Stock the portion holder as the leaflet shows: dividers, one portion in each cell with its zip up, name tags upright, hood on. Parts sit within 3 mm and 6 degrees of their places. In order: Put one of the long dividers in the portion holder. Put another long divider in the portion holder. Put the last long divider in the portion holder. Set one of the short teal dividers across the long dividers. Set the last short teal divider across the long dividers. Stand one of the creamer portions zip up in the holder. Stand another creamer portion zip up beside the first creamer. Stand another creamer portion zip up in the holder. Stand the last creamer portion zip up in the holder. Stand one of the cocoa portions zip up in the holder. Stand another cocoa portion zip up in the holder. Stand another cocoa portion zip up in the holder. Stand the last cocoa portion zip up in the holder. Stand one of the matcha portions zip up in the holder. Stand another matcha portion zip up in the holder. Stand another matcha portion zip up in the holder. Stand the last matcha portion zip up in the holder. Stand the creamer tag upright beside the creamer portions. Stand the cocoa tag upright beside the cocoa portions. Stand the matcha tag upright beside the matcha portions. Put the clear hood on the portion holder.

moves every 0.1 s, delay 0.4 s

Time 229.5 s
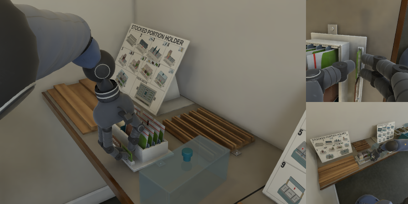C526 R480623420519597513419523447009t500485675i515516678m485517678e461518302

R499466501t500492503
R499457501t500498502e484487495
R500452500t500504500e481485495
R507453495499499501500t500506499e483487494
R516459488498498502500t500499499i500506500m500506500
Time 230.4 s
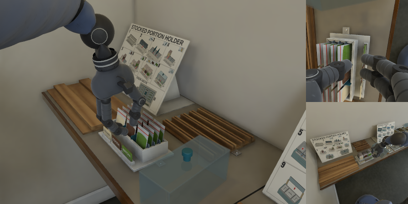C526 R483599419518597513419522446014t500480677i515516678m485516678e450510298

R540498469495495505500e503501505
R540500468495495504500e505500509
R541500468494495504500e506498514
R538499470495495504500e504494518
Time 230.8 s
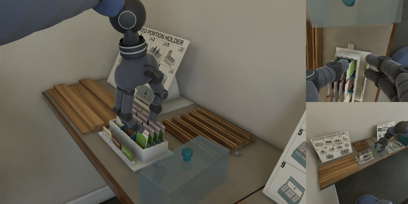C526 R499594406510599508422513438030t500473676i515526678m485526678e450511296

R523500481496497502500e501495514
R507499493
hold
hold
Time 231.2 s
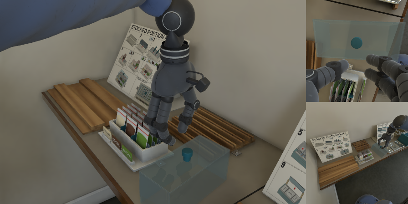C526 R517594392501600502427502432031t500473677i515526678m485526678e452510300

R498509502
R498517503499501500500
R498517502
R498512502
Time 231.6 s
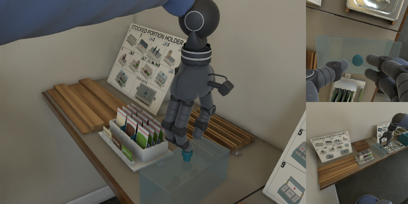C526 R521594389500600500428500431031t500473677i515526678m485526678e451509302

R498509501
R498509500
R499505500
hold
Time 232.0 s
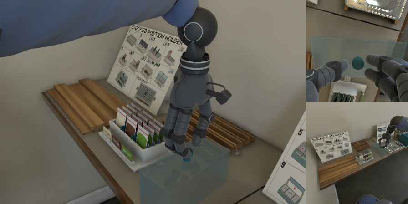C526 R521600389500600499427499431031t500473677i515526678m485526678e454512301

hold
Rt500505500i500496500m500495500
hold
Ri500496500
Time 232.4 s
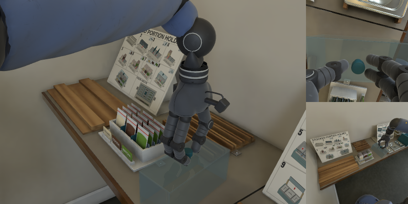C526 R521604389500600499427499431031t500473677i515526678m485526678e455514301

Rt500502499
Rt500506498i500495499m500495499
Rt500500501i500499500m500499500
Rt500503501i500496500m500499500
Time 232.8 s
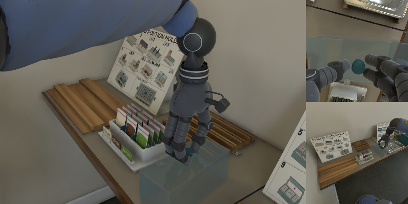C526 R521604389500600499427499431022t500477677i515522678m485522678e455514300

Rt500498501i500497501
Ri500496501
Ri500496500
Ri500494500
Rt500509497i500494498m500494498
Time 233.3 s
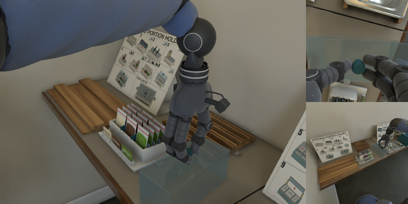C526 R521604389500600499427499431018t500479677i515519678m485521678e455514300

Rt500516494i500490495m500489496
Rt500514495i500492496m500491497
Rt500513495i500491496m500491497
Rt500514495i500490496m500490497
Rm500489496
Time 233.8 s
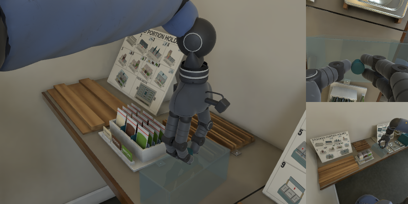C526 R520604389500600499427499431016t500479676i515515678m485519678e455514300

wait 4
R498497500
hold
hold
hold
R499486500
R498474501e492490505
R495466505501500499500t500516493i500488495m500487495e489486507
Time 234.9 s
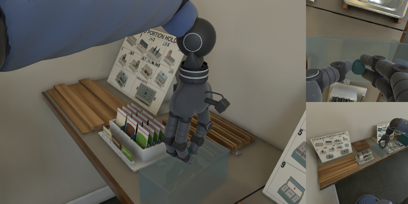C526 R520604389500600499427499431013t500481676i515515677m485519677e455514300

R493462508501500498500t500518492i500487495m500485495e487485507
R492459511502500497500t500520491i500485494m500484494e484483508
R491459513502501497500e482482509
R488465517501505497500e486484512
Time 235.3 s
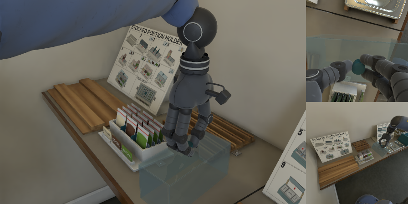C526 R520595390500600500427500431013t500481676i515515677m485519677e452510302

R487473520501510498500i500486494e490487513
R486484523501518500500e496492515
R486493525500524501500e501495517
R485497526500527501500e501494519
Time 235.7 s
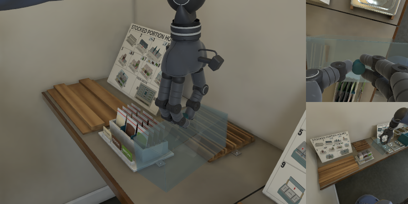C526 R516579396505600503425505434013t500481676i515514677m485519677e444502306

R484498527500527501500e495490520
R484498527500527501500e497493520
R484498527501527501500e503498518
R485499526501527502500e499496519
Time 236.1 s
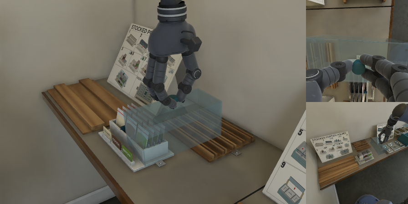C526 R511576406505600502408506462013t500482676i515514677m485519677e443498314

R485498526501527502500e498494520
R484497527500527501500e503498519
R484498527500527501500e502498519
R485500526501527501500e498496519
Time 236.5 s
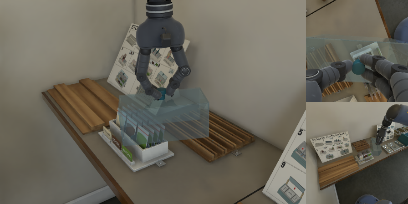C526 R504576417504600500400504502013t500482676i515514677m485519677e441495323

R484499526501527501500e501498518
R484498526501527501500e504500518
R485498527501528502500e500498520
R484498527501527502500e501499519
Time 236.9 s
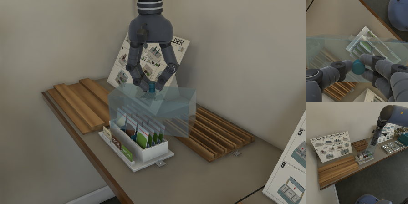C526 R498576429503600499409503542013t500482676i515514677m485519677e439492332

R485498525500525501500e507504516
R491499515500516501500e508505509
hold
hold
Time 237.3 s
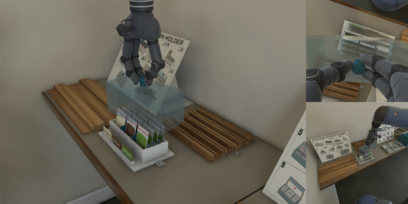C526 R491576441501600499434501575013t500482676i515514677m485519678e439491340

R498497500
R498498501
R497501499502500500500
R496505496504499500500
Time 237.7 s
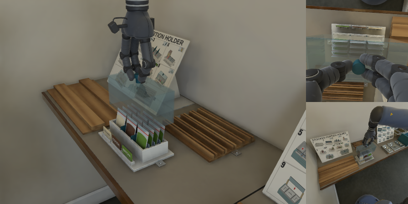C526 R489577444500600499445500584013t500482676i515514677m485519678e441492343

R498511496
R498518499501500500500i500487495m500483494
R495520500
R492518497
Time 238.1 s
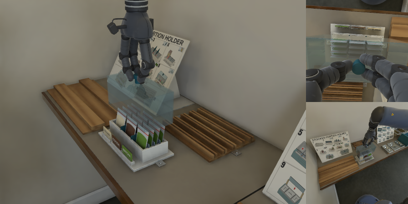C526 R489578444500600502445498583013t500482676i515514677m485519678e443494338

R494514496e509508490
R497511499e507506495
R498510501e507506497
R499511501e508507497
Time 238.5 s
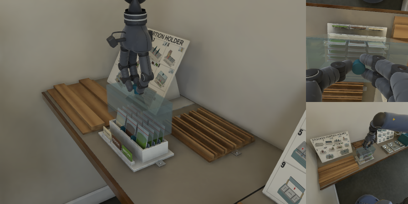C526 R487587443500600503445497583013t500482676i515514677m485519678e448498334

R499512500e509508497
R499513500e509508497
R499513501e509508498
R498513501e509508498
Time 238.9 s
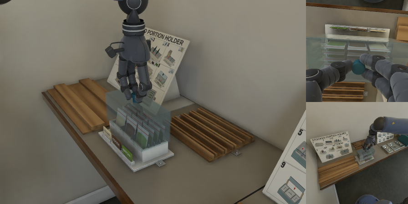C526 R487593443500600503445497583013t500482676i515514678m485519678e451500333

R498510500e508507498
R499507500e506505498
R499503500
Rm500483493
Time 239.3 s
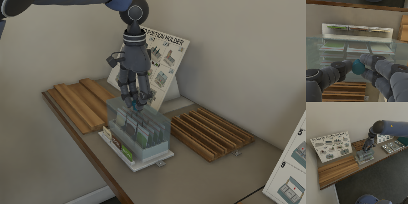C526 R487600443499600503445497583013t500482676i515514678m485519678e454503332

hold
hold
R499499500t500510497i500493498m500491497
Rt500499500i500499500m500499500
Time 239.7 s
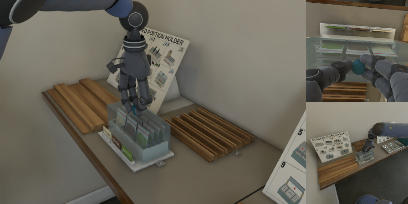C526 R487602443499600503445497583013t500482676i515515678m485519678e455504332

Rt500498500i500501500m500501500
Rt500497500i500502500m500502500
Rt500497500i500504500m500503500
Rt500492500i500511500m500508500
Ri500513499m500509499
Rm500506499
Ri500503500m500501500
hold
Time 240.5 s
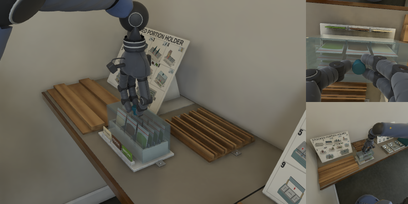C526 R487602443499600503445497583020t500478676i515518678m485523678e456504332

hold
hold
R498491500
R498479500
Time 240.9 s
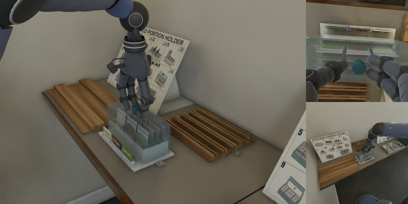C526 R487602443499600503445497583034t500472676i515528678m485528678e455504332

R496466499
R493458497e479483500
R490453495e474480500
R489451494e473480501
R491462496e479485502
